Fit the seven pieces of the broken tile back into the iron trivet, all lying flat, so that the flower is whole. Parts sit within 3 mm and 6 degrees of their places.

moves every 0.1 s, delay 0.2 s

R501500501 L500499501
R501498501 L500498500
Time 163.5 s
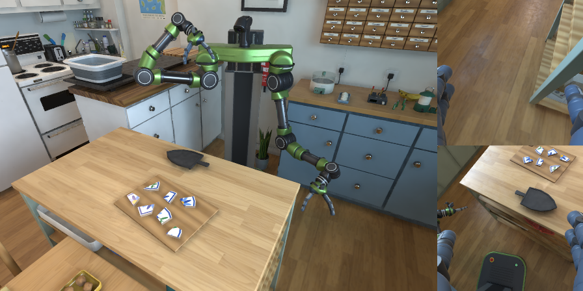C532 R472573580516573433401510488126t500425646i512574647m488574647e393598593 L628745483486566426403505522126t500575645i512426647m488426647e604703592

R500495501e501496498 L500495500e500495499
R500490502e500491499 L500490500e500490499
R500485502e500486499 L501484501e500484500
R501479502e500480498 L501479501e500479500
R501474502e501475498 L501474501e500475500
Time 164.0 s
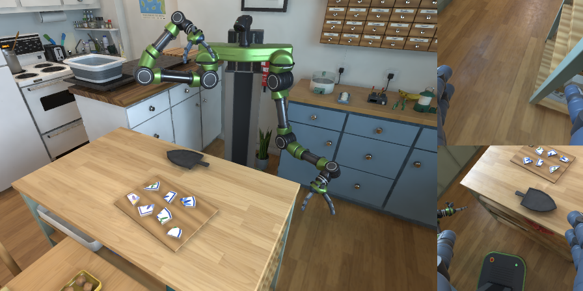C532 R472571580516573433401510488126t500425646i512574647m488574647e393596593 L628743483486566426403505522126t500575645i512426647m488426647e604701592

R501468501e501470498 L500468501e500473500
R501466501e502468498 L500466500e500472500
R500466501e502468498 L500466501e500472500
R500469501e501470498 L500469501e500472499
R500470501e501472498 L500470501e500472499
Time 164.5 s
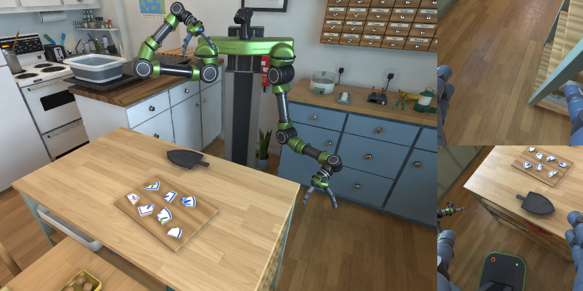C532 R472559580516573433401511488126t500425646i512574647m488574647e394585593 L628731483486566426403505522126t500575645i512426647m488426647e604691592

R501472502e501473498 L500472501e500472499
R501472502e501472498 L500472500e500472499
R501473502e500473498 L500473500e500472499
R501473502e501474498 L500473500e500472499
R501473501e501474498 L501473501e500472499
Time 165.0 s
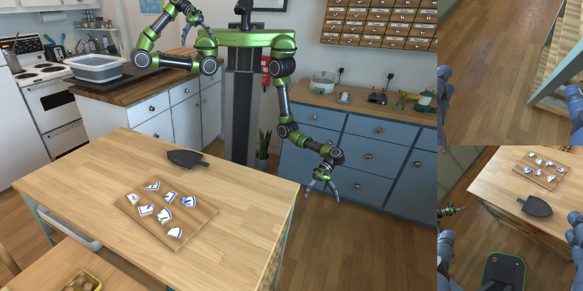C532 R472548580516573433401510488126t500425646i512574647m488574647e394573593 L628720483486566426403505522126t500575645i512426647m488426647e604680592

R500472501e501473498 L501471501e500472500
R500472501e501473498 L501471501e500472500
R500472502e501473498 L500472501e500472500
R501473502e501473498 L500473501e500472500
R501471502e501472498 L500472501e500472499
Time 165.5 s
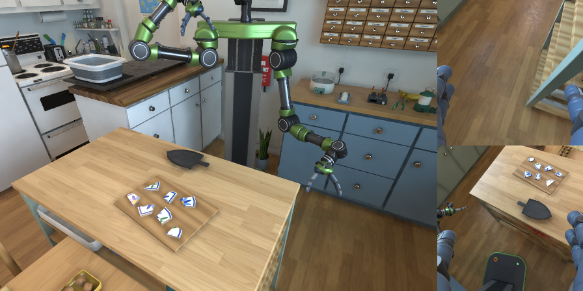C532 R472537580516573433401510488126t500425646i512574647m488574647e393563593 L628709483486566426403505522126t500575645i512426647m488426647e604669592

R501472501e501473497 L500472501e500472499
R501471501e501472497 L500471501e500472499
R501471501e501472498 L500471501e500471499
R500471502e501472498 L501471500e500471499
R500471502e501472498 L501471500e500471499
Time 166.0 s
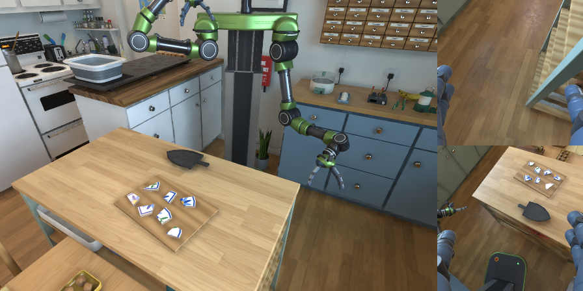C532 R472526580516573433401510488126t500425646i512574647m488574647e394552593 L628698483486566426403505522126t500575645i512426647m488426647e604658592

R500472502e500473498 L501472501e500471499
R501471502e501472498 L500471501e500471500
R501472501e501473497 L500471501e500471500
R501471501e501472497 L500471501e500471499
R501471501e501472497 L500471501e500471499
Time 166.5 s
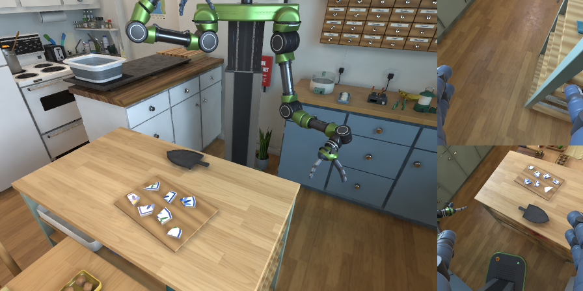C532 R472515580516573433401510488126t500425646i512574647m488574647e393541593 L628687483486566426403505522126t500575645i512426647m488426647e604647592

R500473502e500474498 L501473501e500471499
R500476502e500477498 L501476501e501471499
R500482502e500482498 L501481501e501476499
R501487502 L500487501e500483499
hold
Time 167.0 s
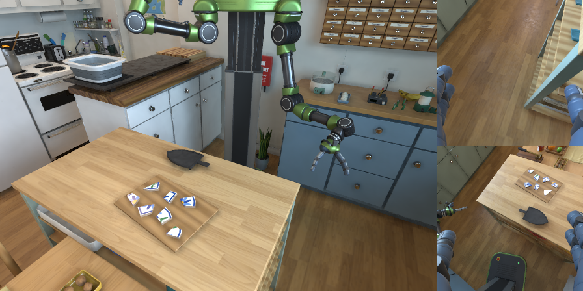C532 R472505580516573433401510488126t500425646i512574647m488574647e393531593 L628677483486566426403505522126t500575645i512426647m488426647e604636592

hold
hold
hold
R496505495500500499500t500506500i500494500m500494500 L501498501
R489512486501500497500t500512500i500488500m500488500 L501497501
R479525469502502492500 L500495502
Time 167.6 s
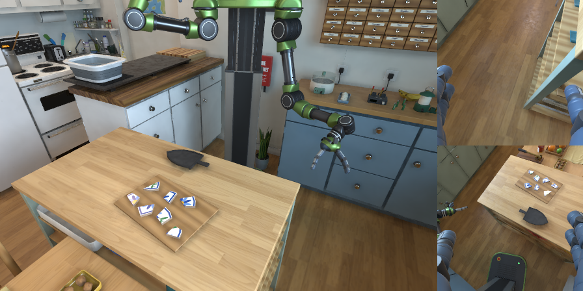C532 R472504579516573433401511488126t500426646i512573647m488573647e393529592 L628676483486566426403505522126t500575645i512426647m488426647e604634592

R470536453504503488500t500511499i500490499m500490499 L500493502
R465546441505507483500t500511500i500489500m500489500 L499491504
R462552434506510480500t500511500i500489500m500489500 L499489505
R462557434507513478500t500512500i500488500m500488500 L499487507
R462560435507515477500t500511500i500489500m500489500 L499485508
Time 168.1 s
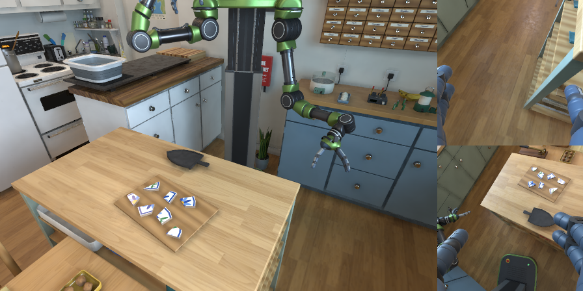C532 R461518561525573436404528494093t500444646i512554647m488554647e402561578 L628673484486566426403505522126t500575645i512426647m488426647e604634593

R463564437507516476500t500511500i500489500m500489500 L499484509499500501500
R463566438507517476500t500512500i500488500m500488500 L499483509
R464569439506517476500t500512500i500488500m500488500 L498482509
R465571440505518477500t500501500i500499500m500499500 L498482509
R467574442503518477500t500509498i500493499m500493499 L498482510
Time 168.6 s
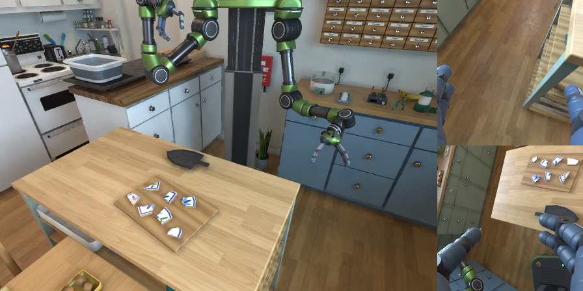C532 R447542535536569438419557516060t500461646i512538647m488538647e420599580 L627667487486565425403504522126t500575645i512426647m488426647e603635595

R469575443502519478500t500504500i500496500m500496500 L498482511
R473577443501520479500t500509499i500493499m500493499 L497482512
R476577442500520480500t500519495i500485497m500485497 L497482511
R479578442498521481500t500504500i500497500m500497500 L497483511
R482579442497523482500t500496501i500502501m500502501 L497485510
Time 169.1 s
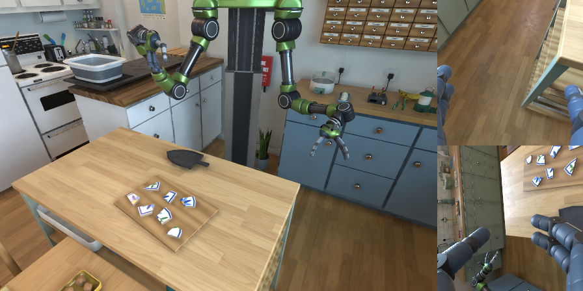C532 R437571512541560431446577535040t500472644i512529646m488529646e440621592 L626660491486565425403504522126t500575645i512426647m488426647e601635598

R484580441496525484500i500506502m500506502 L497486510
R487580441496527485500 L497487509
R488579441495530485500 L498488508
R489579442495534485500 L499490507
R489578445496539484500 L499493505
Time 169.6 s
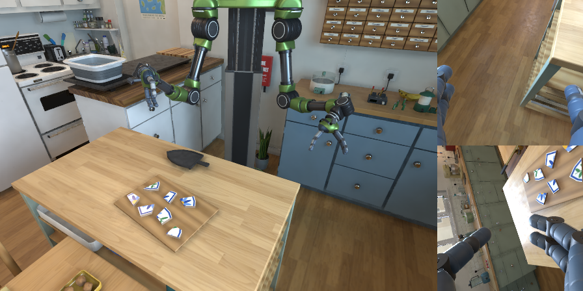C532 R431601488530549418478587544045t500468645i512530647m488531647e457631602 L625655494486565425403504522126t500575645i512426647m488426647e600636600

R489575450497543484500 L499495504500500499500
R489564463499541485500
R490552476501537487500
R490539485501533488500
R490534489502533488500
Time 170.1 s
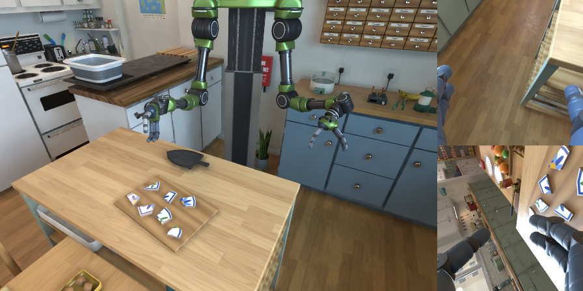C532 R427629469495543410519589542045t500468645i512531647m488531647e467634605 L624653495487565425403505522126t500575645i512426647m488426647e599636601

R490536493503539483500
R492541498506545477500
R497543506509550471500
R503543513511552466500
R511539520513552463500
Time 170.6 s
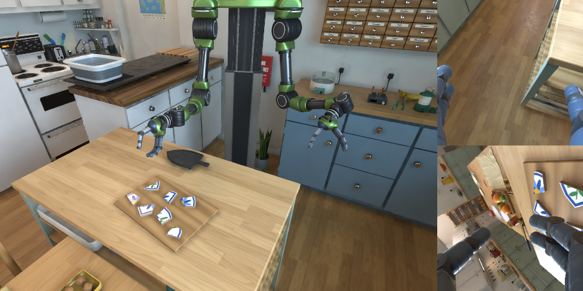C532 R423643466463553424558578525045t500468645i512531647m488531647e472632598 L624653495487565425403505522126t500575645i512426647m488426647e599636601

R517535524514551460500
R522530526515550458500
R525525526515549457500
R525521526516548457500
R522518526516545459500
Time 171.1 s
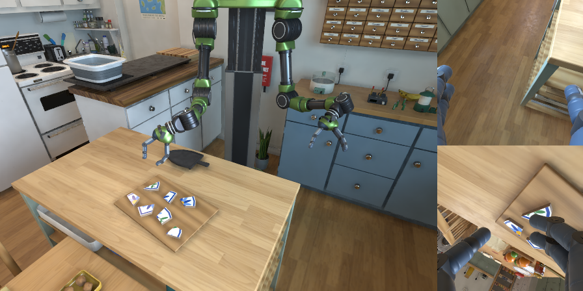C532 R428659475460585464592535482045t500468645i512531647m488531647e474623578 L624653495487565425403505522126t500575645i512426647m488426647e599636601

R516516525516540464500
R511513523514533470500
R506510519511524478500
R503506514508516485500
hold
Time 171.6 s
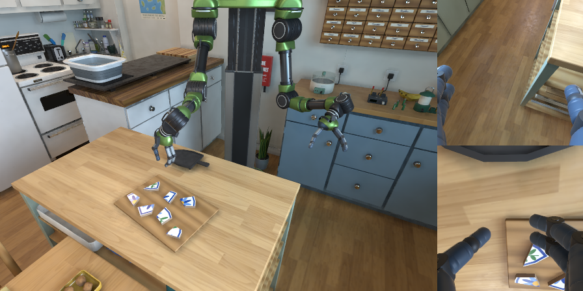C532 R435666485493600495580503440045t500468645i512531647m488531647e467609563 L624653495487565425403505522126t500575645i512426647m488426647e599636601

R501500504502505496500
hold
hold
hold
hold
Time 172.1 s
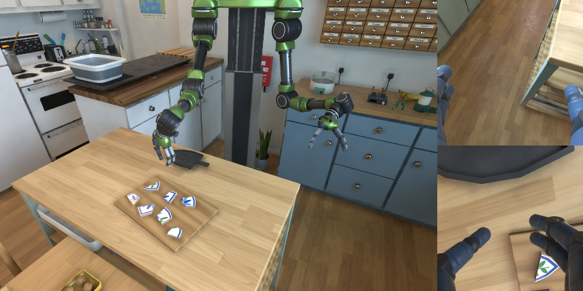C532 R436667487500600500575500434045t500468645i512531647m488531647e465606561 L624653495487565425403505522126t500575645i512426647m488426647e599636601

hold
R499499502
L499498502
R499499503
hold
L500499502
hold
R500499501
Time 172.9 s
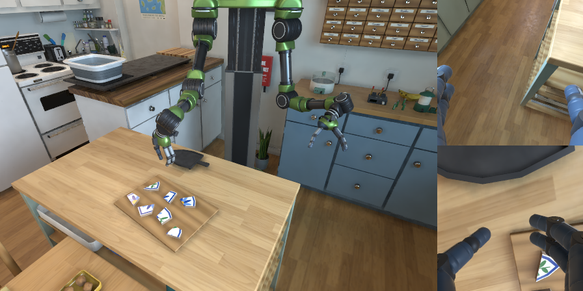C532 R436667487500600500575500434045t500468645i512531647m488531647e465607561 L624653496487565425403505522126t500575645i512426647m488426647e599636601

hold
B502500500
B509499500
B520498500
B532497500
L498501496501500500500 B541497500
B546497500
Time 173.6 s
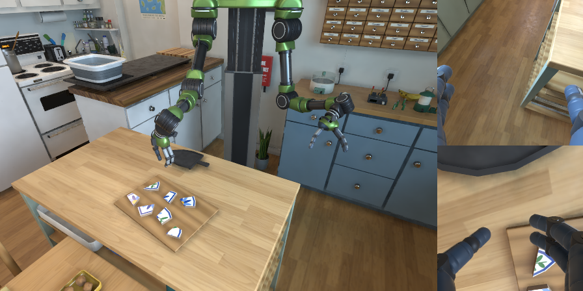C532 R435666481500600499575500434045t500468645i512531647m488531647e463606553 L623653489486565425403505522126t500575645i512426647m488426647e597636593

L499500499 B546497499
B541497499
B532497500
B520498500
hold
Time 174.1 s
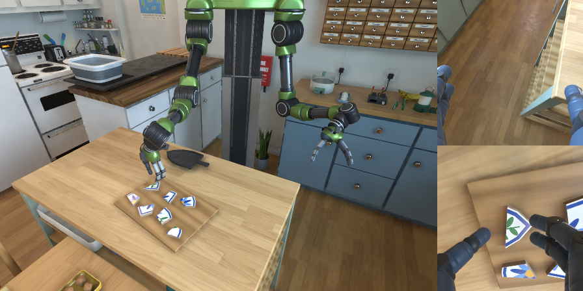C532 R430668457500600500575500434045t500468645i512531647m488531647e459607532 L618654465486566426403505522126t500575645i512426647m488426647e593636572

hold
hold
hold
hold
hold
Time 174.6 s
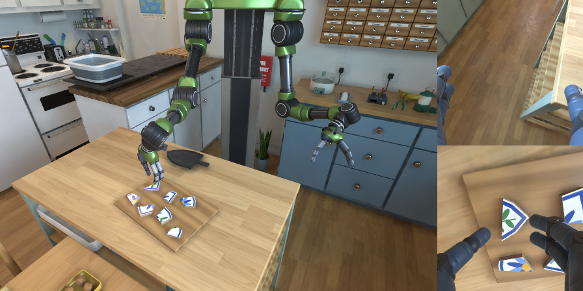C532 R429667457500600499575500433045t500468645i512531647m488531647e459607530 L618653465486565426403505522126t500575645i512426647m488426647e592636570

hold
hold
hold
hold
hold
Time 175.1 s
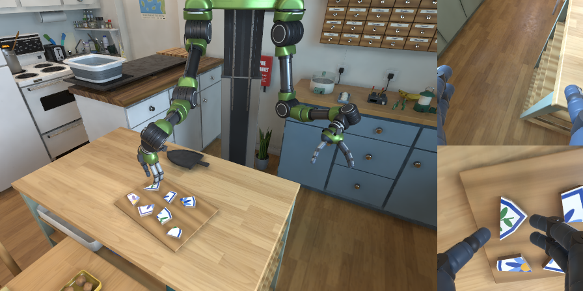C532 R429667456500600500575500434045t500468645i512531647m488531647e459607530 L617653464486566426403505522126t500575645i512426647m488426647e592636570

hold
R500501501
R500509500
R501517500
R501521499500499500500
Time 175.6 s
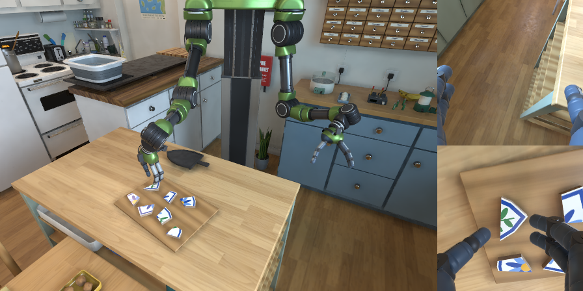C532 R429668456500600500575500434045t500468645i512531647m488531647e459607530 L617653464486566426403505522126t500575645i512426647m488426647e592636570

R501521499
R500520499
R500518500t500504500i500495500m500495500
R500514501t500505500
R500509502i500495500m500495500
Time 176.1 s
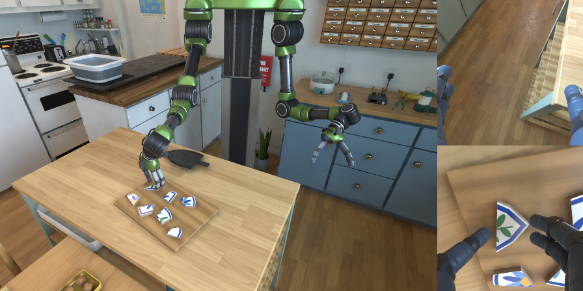C532 R429676455500600500575500434044t500469645i512530647m488530647e458604527 L617653464486566426403505522126t500575645i512426647m488426647e592636570

R500505502t500505500i500495500m500495500
Rt500505500i500495500m500495500
Rt500501500i500499500m500499500
Rt500505499i500495499m500496499
Rt500510496i500491497m500493497
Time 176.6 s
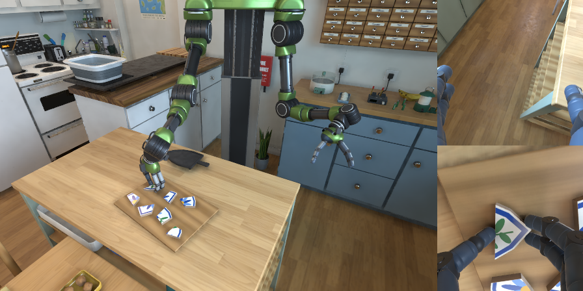C532 R430679455500600500575500434033t500475645i512525647m488524647e458603527 L618653465486566426403505522126t500575645i512426647m488426647e592636570

Rt500513495i500488496m500490496
Rt500512496i500489497m500491497
Rt500512496i500488497m500489497
R500499502
R499491502
R499482501498502501500
R498474499489509503500
R498470498478517505500
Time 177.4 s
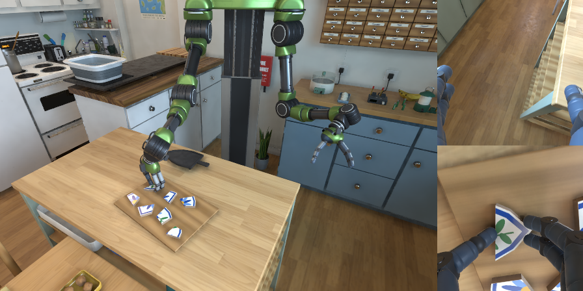C532 R429678455500600500575500434030t500476644i512524646m488523646e458604528 L617653464486566426403505522126t500575645i512426647m488426647e592636570

R498471500466528504500
R498473503456538501500
R499477508451546495500
R500480513450551487500
R502484521456554477500
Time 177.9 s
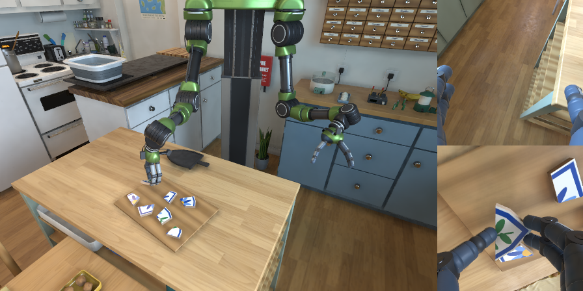C532 R429668454490593464552474418030t500476644i512523646m488522646e461621546 L618653464486566426403505522126t500575645i512426647m488426647e592636570

R504486529464555467500
R507490540472555459500
R510493549478554453500
R513497559485554450500
R516499566491554449500
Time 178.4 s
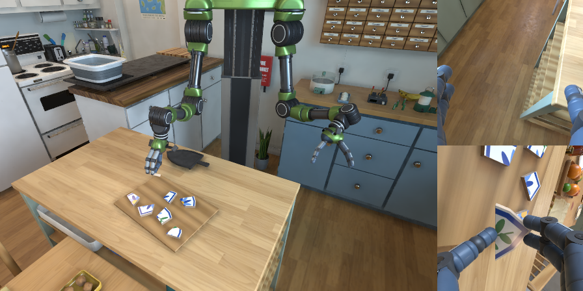C532 R430661462478570432473429435030t500476644i512523646m488522646e462633571 L617653464486566426403505522126t500575645i512426647m488426647e593636570

R519502572502555450500
R521504576513555451500
R523508576524555455500
R523511575533554460500
R521515568537549467500
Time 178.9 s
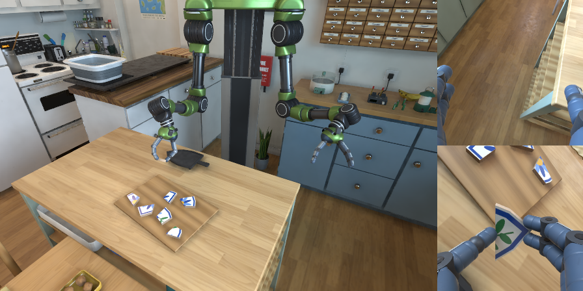C532 R436662489481583447405470488030t500476644i512523646m488522646e468638590 L617653465486566426403505522126t500575645i512426647m488426647e593636570

R518518559536542475500
R512519542528530484500
R507518525517518491500
R503513512508509496500
hold
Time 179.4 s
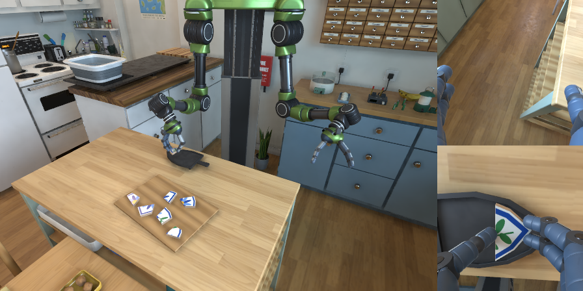C532 R443669513498600495408500539030t500476644i512523646m488522646e469638594 L617653464486566426403505522126t500575645i512426647m488426647e593636570

hold
hold
hold
R500505501500501500500
R500510501
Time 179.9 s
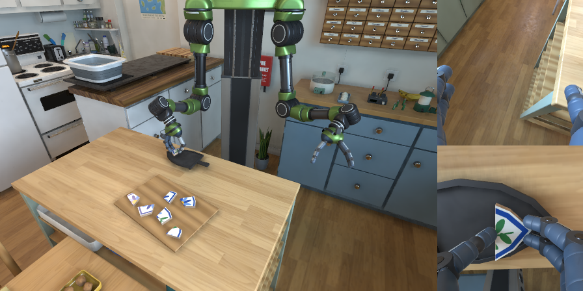C532 R444671515500600500410500544030t500476644i512523646m488522646e470638595 L617653464486566426403505522126t500575645i512426647m488426647e593636570

R501513501
R500513501500501500500t500509498i500491498m500493499
R500510501t500503499i500497499m500497499
Rt500499500i500501500m500501500
Rt500498500i500502500m500502500
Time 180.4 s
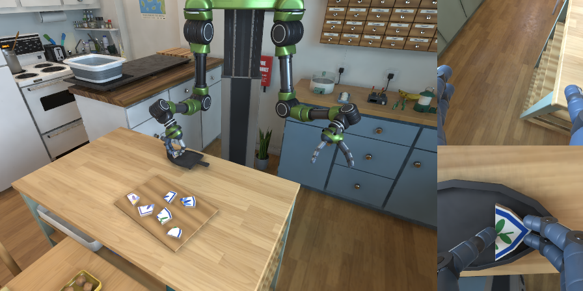C532 R444676515500600500411500545031t500476645i512524646m488523646e470638596 L617653464486566426403505522126t500575645i512426647m488426647e593636570

R500500501501500501500t500498500i500502500m500502500
R501498500504500508500
R502496499508499515500
R503494499509499519500i500501500m500501500
R502494500509499518500
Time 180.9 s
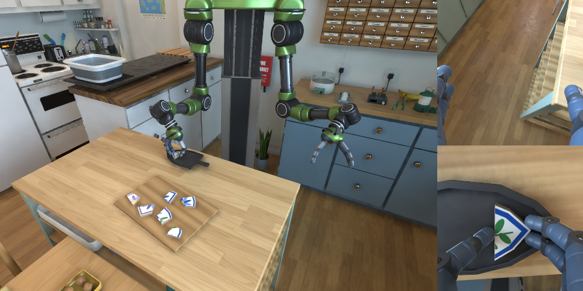C532 R444676515494600504411493545035t500473645i512526646m488525646e470638596 L617653465486566426403505522126t500575645i512426647m488426647e593636570

R498496502506500513500
R494497504i500501500m500501500
R491498507502500503500
R490499508m500501500
R490500508
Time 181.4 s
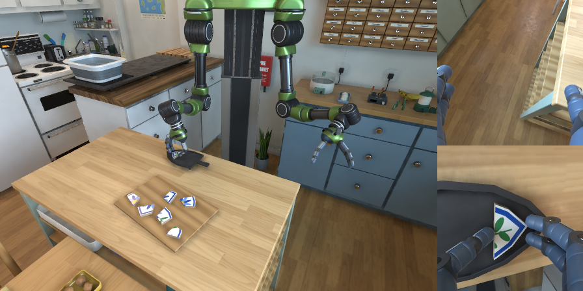C532 R443674516477597511414474543036t500473645i512527646m488526646e470638595 L618653464486566426403505522126t500575645i512426647m488426647e593636570

R490500507
R491500506
R492500506
R494500505
R495499504
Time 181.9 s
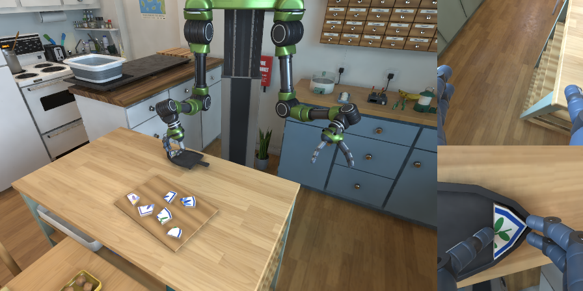C532 R439674518477597512413474543037t500473645i512527646m488526646e470638595 L617653464486566426403505522126t500575645i512426647m488426647e593636570

hold
hold
hold
R499500501t500501500
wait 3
R501495501t500497500i500504500m500504500
R502490500499500500500t500488500i500512500m500512500
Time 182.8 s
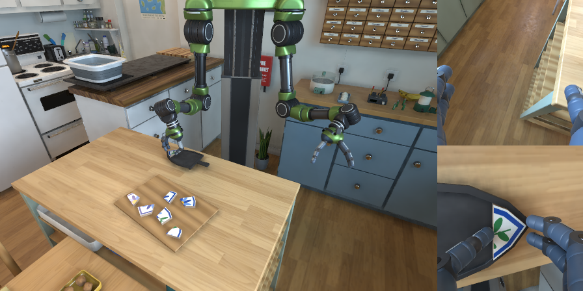C532 R438674519477596512413474543037t500472645i512527646m488526646e470638595 L618653464486566426403505522126t500575645i512426647m488426647e593636570

R500483498497500500500t500485500
R497477496493499500500t500490500
R488475490480498501500
R479475483466497503500
R471478477455496505500
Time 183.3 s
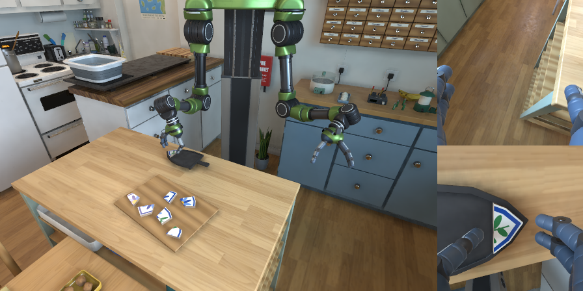C532 R437668517477597505413477544061t500459645i512538646m488538646e470638595 L617653464486566426403505522126t500575645i512426647m488426647e593636570

R464480471450496508500
R455482463452498510500
R447485454459501511500
R440489446471505508500
R436493440485508503500
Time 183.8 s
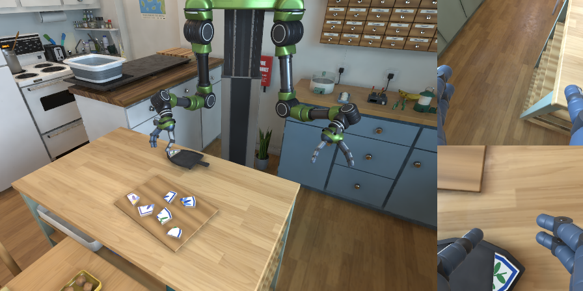C532 R423661503471580448412498547062t500459645i512539646m488538646e477638604 L618653465486565426403505522126t500575645i512426647m488426647e593636570

R435498438500510495500
R436501438514511487500
R443504444525512480500
R451505452533512475500
R462506462535511474500
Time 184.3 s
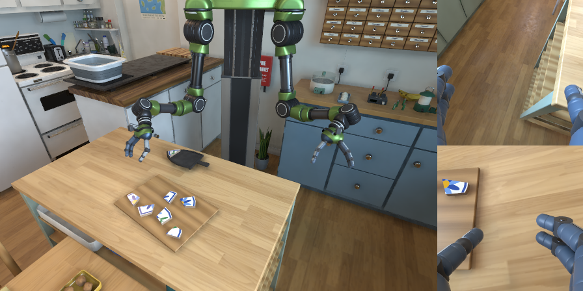C532 R399661479470583452419504558062t500459645i512539646m488538646e456635580 L617653464486566426403505522126t500575645i512426647m488426647e593636570

R470506470534509475500
R479507479528506479500
R486507486521504484500
R492509493513503490500
R497509497
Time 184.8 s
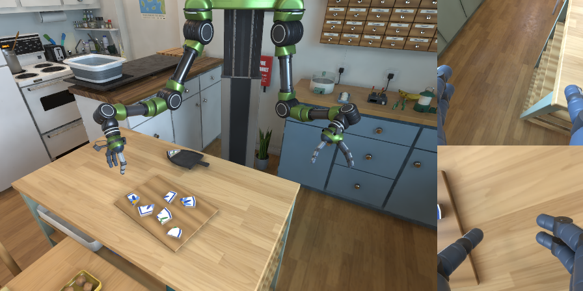C532 R387665467496600494427501568062t500459645i512539646m488538646e431613550 L617653464486566426403505522126t500575645i512426647m488426647e592636570

R499507500
R500503501501500500500
hold
hold
R501500501
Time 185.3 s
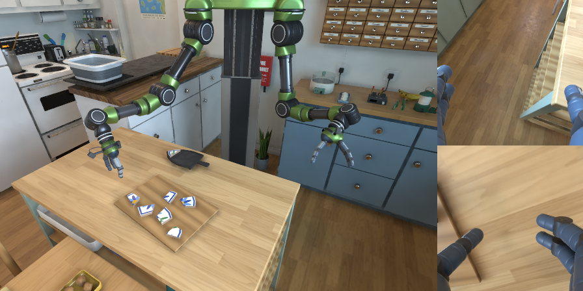C532 R386667466500600500428500569062t500459645i512539646m488538646e428608546 L617653465486566426403505522126t500575645i512426647m488426647e592636570

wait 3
R501499501
hold
hold
B503503505
R501499501 B510511518
B519521536
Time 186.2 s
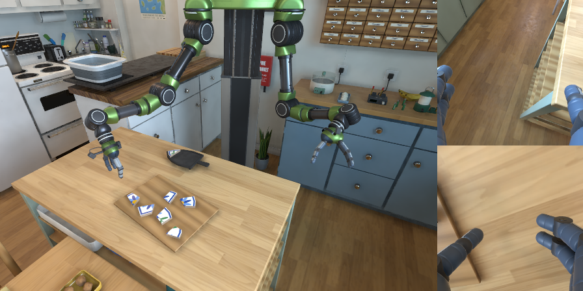C532 R387668465500600500428500569062t500459645i512539646m488538646e429608545 L618653465487566426402505522126t500575645i512426647m488426647e593636570

B526530551
B530536560
B531536560
B527531552
R497497505 B519522537
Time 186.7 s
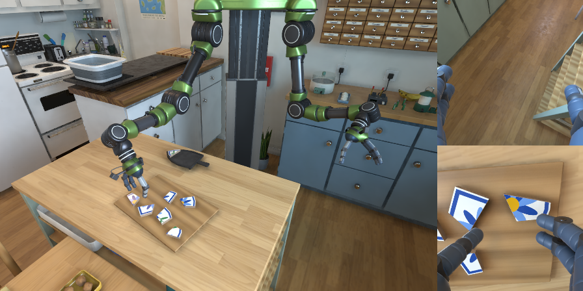C532 R432668426500600501416499555062t500459645i512539646m488538646e457608513 L658654467500566425400504504126t500575645i512426647m488426647e614636567

B509511519
hold
hold
hold
hold
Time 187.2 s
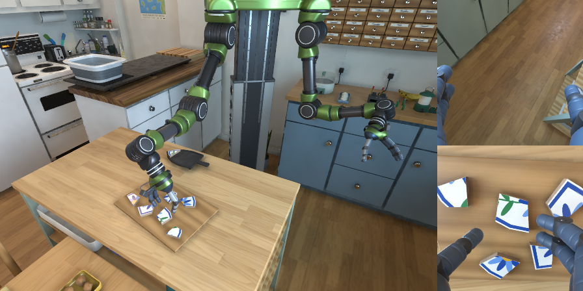C532 R449667416500600500413500549062t500459645i512539646m488538646e469609503 L672652473506565425400505497126t500575645i512426647m488426647e621636568

hold
hold
hold
hold
hold
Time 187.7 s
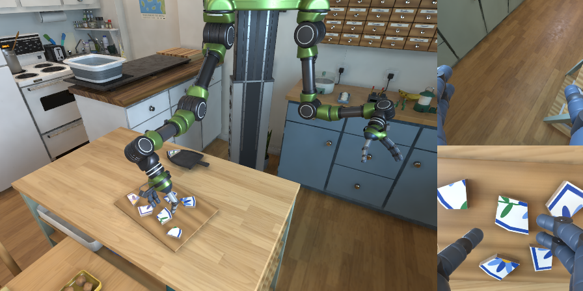C532 R450668415500600500413499549062t500459645i512539646m488538646e469608502 L673653472505566425400505497126t500575645i512426647m488426647e622636567

hold
hold
hold
hold
R500508501
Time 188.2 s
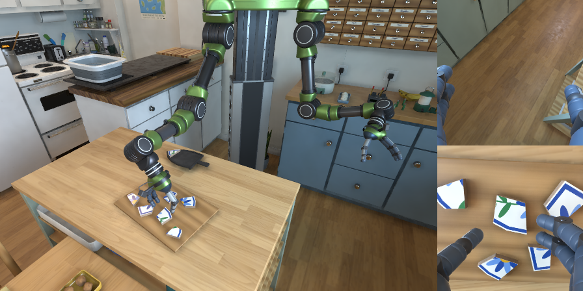C532 R449668415500600500413500549062t500459645i512539646m488538646e469608503 L672653472506566425400505497126t500575645i512426647m488426647e622636567

R499516501
R499521500
R499520500
R500519500
R500517500t500504500i500496500m500496500
